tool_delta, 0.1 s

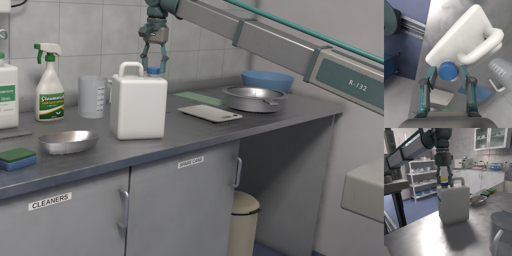R -101 267 1672, 0 100 0, -95 0 32, 50. Camera 498, 2 26 96, 100 -9 0

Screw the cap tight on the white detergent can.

R500500500499500493483
